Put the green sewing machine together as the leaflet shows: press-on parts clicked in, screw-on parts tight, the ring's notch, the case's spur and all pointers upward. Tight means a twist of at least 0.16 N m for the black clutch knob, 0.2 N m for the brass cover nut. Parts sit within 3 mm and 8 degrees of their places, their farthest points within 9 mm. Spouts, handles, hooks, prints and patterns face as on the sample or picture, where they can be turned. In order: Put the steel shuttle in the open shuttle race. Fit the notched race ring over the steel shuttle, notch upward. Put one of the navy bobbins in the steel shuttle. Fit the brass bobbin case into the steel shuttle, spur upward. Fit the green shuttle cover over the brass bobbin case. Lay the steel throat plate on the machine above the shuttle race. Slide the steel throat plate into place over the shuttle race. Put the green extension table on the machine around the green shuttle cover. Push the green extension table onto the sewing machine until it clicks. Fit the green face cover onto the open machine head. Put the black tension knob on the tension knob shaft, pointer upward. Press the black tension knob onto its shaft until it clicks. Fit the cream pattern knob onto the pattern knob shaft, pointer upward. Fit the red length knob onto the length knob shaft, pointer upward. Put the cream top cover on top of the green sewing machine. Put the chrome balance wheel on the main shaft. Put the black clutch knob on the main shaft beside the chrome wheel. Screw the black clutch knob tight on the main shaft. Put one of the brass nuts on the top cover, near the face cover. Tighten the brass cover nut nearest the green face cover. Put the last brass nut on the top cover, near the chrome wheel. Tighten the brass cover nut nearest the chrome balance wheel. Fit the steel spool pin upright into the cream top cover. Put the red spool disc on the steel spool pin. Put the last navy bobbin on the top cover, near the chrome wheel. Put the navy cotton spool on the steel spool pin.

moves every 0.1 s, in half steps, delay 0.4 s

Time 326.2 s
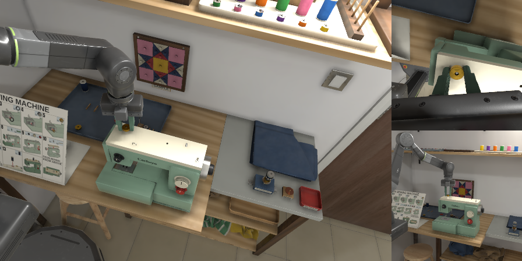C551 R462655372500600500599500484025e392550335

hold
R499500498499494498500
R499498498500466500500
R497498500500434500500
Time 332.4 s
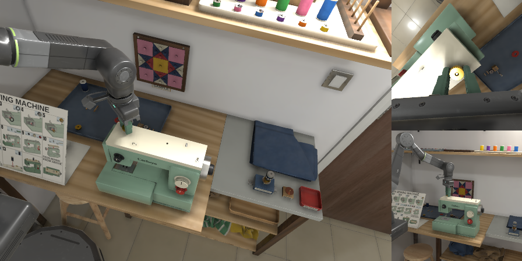C551 R462656372500600500448500586025e392550335

R497498500502616499500
R497498500502616499500
R497498500500616500500
R497498500500616500500
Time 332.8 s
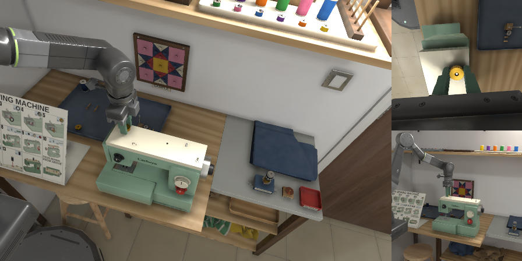C551 R462656372500600500532500595025e392550335

R497498500500614500500
R497500500500612500500
R497498500500602500500
R497498500499584498510
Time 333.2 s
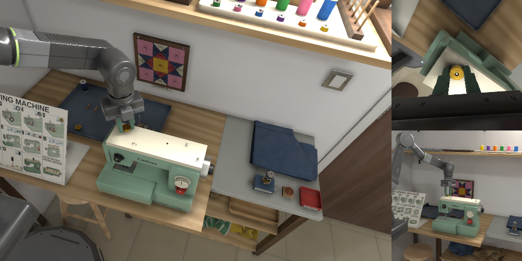C551 R462656373500600500593500536025e392550335

R497498500499548498509
R497498500500516500500
hold
R497500500500494500500
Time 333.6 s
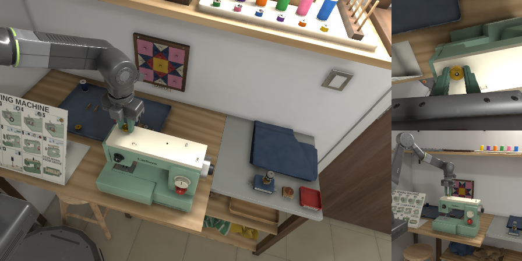C551 R462656373500600500590500457025e392550335

R496500498500466500500
R496498498500434500500
R497498500502408499500
R499498498502392499500
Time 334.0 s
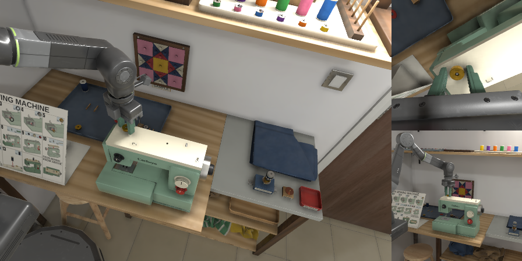C551 R462656373500600500579500439034e392550335

R499498498500386500500
R497498500499384498500
R497498500500384500500
R496498498500384500500
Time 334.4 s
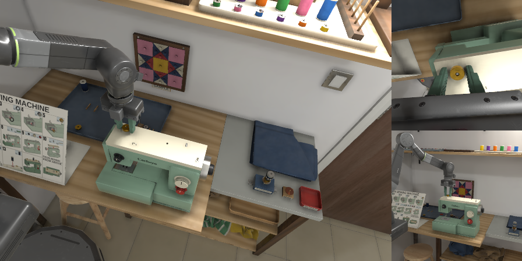C551 R462656373500600500598500478034e392550335

R499500498500386500500
R497498500500386500500
R497498500500384500500
R499498498499384498500
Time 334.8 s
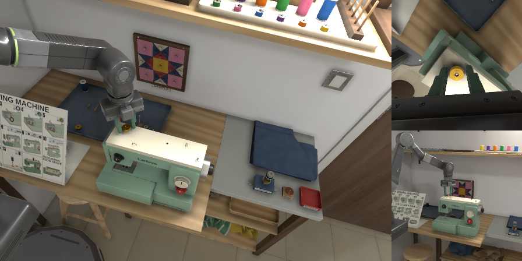C551 R462656373500600500573500568034e391550335

R499500498499384498500
R496498498500384500500
R496498498498384501500
R497498500500386500500
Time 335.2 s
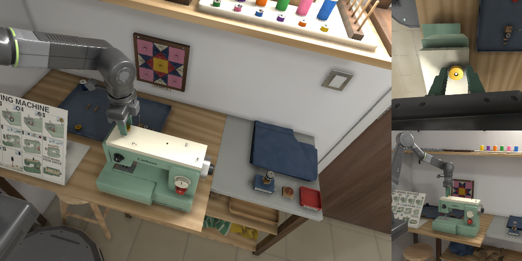C551 R462656373500600500496500600034e392550335

R497500500500386500500
R499498498500384500500
R499498498499384498500
R497498500499384498500
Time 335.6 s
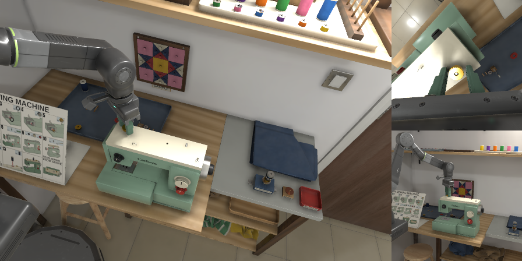C551 R462656373500600500421500562034e392550335

R497498500500384500500
R497498500500384500500
R498500497500386500500
R496498498500386500500
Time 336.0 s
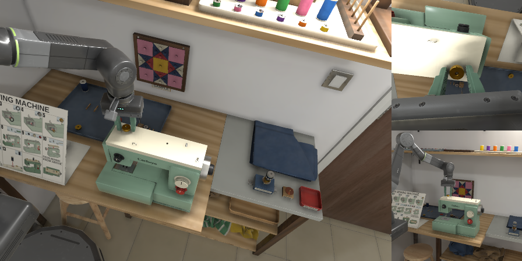C551 R462656373500600500402500480034e392550335

R497498500500384500500
R497498500500386500500
R499500498500398500500
R499498498500418500492
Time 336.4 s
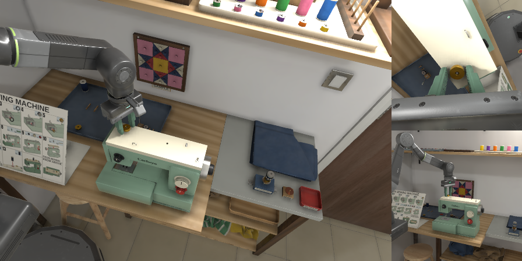C551 R462656372500600500451500413034e392550335

R497498500500452500500
hold
R497498500502498499492
hold
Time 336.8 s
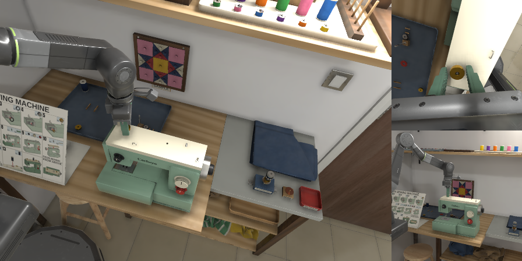C551 R462656373500600500528500404034e392550335

R497498500500500500492
hold
hold
R497498500500534500500
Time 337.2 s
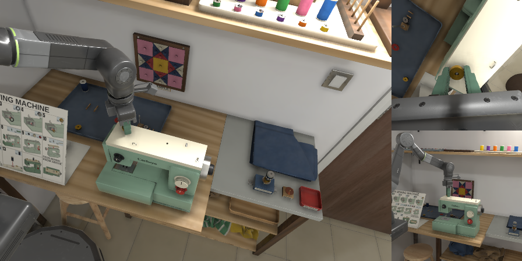C551 R462656372500600500541500409025e392550335

R497498500500570500500
R497498500500594500500
R497498500500608500500
R497498500500614500500
R497498500500616500500
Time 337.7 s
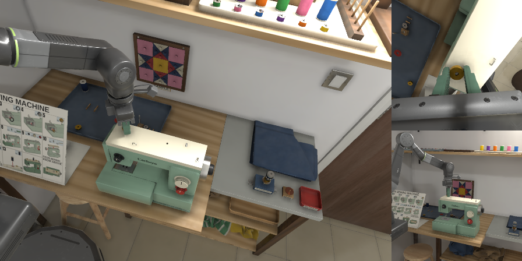C551 R462656372500600500517500401025e392550335

R497498500500616500500
R497500500500616500500
R497498500502616499500
R497498500502616499500
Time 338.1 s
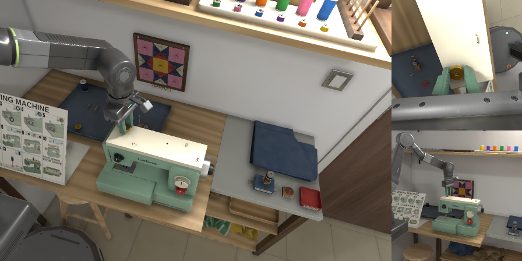C551 R462656372500600500439500421025e392550335

R497498500500614500500
R497498500500614500500
R497498500500616500500
R497500500500616500500
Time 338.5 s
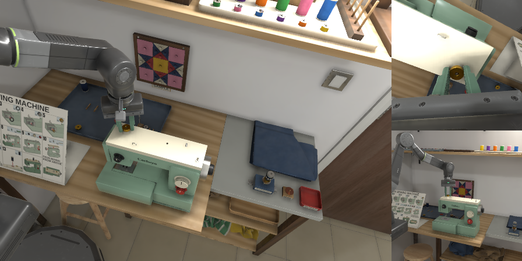C551 R462656372500600500401500485025e392550335

R497498500500616500500
R497498500500616500500
R497498500500616500500
R497498500500616500500
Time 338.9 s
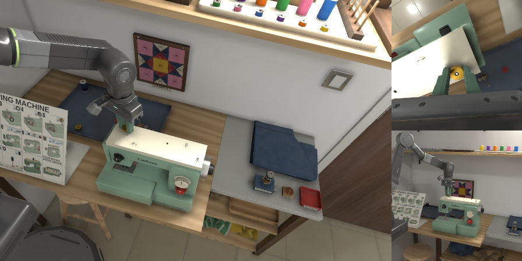C551 R462656372500600500432500573025e392550335

R497498500499616498500
R497498500499616498500
R497498500500614500500
R497498500500614500500
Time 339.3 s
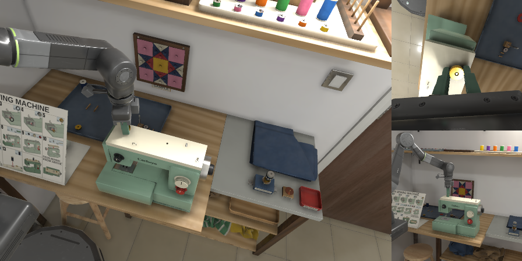C551 R462656372500600500511500599025e392550335

R497498500500616500500
R497498500502616499500
R497498500502616499500
R497498500502614499500
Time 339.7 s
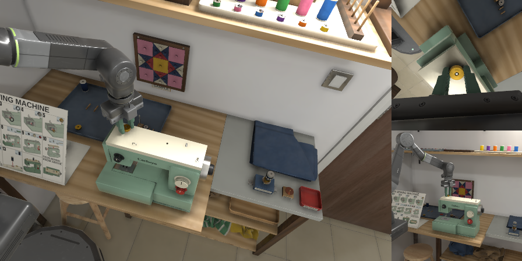C551 R462656372500600500576500565025e392550335

R497498500500602500500
R497498500500582500510
R497498500500548500509
hold
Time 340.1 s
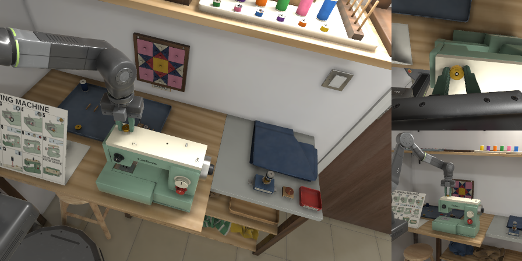C551 R462656372500600500596500474025e392550335

hold
R497500500499494498500
R497500500499468498500
R497498500500436500500
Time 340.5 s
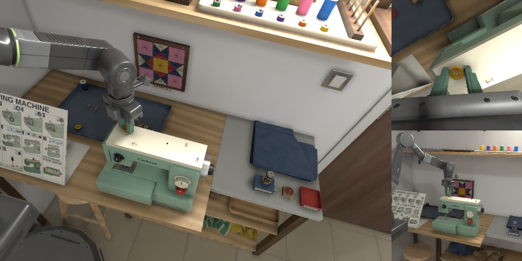C551 R462656372500600500579500439035e392550335

R499498498500410500500
R499498498500394500500
R496498498500388500500
R496498498500388500500
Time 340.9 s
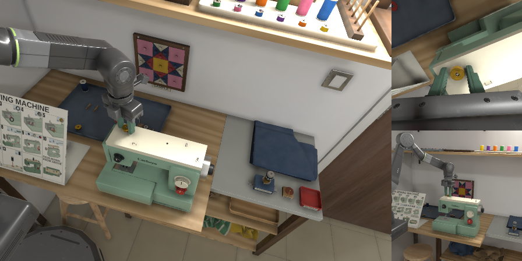C551 R462656373500600499591499460034e392550335

R497498500500388500500
R499500498500388500500
R499500498500388500500
R497498500498386501500
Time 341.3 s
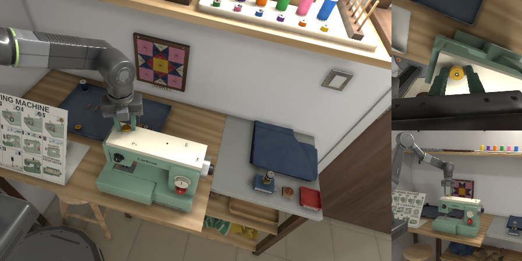C551 R462656373501600500592500538034e391550335

R497498500498386501500
R497498500500388500500
R498498497500388500500
R496498498500390500500
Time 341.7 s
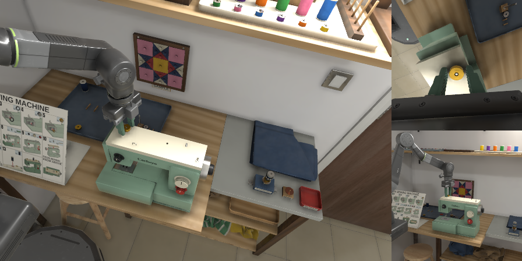C551 R462656373501600500543500590034e392550335

R497498500500402500500
R497498500500420500492
R499500498500452500500
hold
